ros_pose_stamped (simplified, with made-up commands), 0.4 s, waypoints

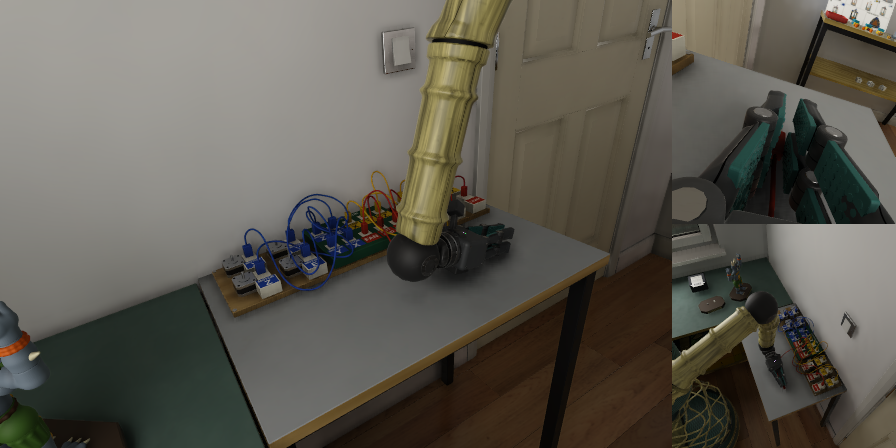R 593 -226 751, -4 -97 -25, -100 4 -1, 10. Base. Camera 182 390 1174, 76 -46 -46, -56 -82 -11
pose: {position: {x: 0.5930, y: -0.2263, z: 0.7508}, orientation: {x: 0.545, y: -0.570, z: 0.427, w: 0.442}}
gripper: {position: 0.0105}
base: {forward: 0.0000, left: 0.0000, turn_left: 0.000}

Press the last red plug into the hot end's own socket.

pose: {position: {x: 0.5936, y: -0.2277, z: 0.7663}, orientation: {x: 0.540, y: -0.593, z: 0.413, w: 0.430}}
gripper: {position: 0.0000}
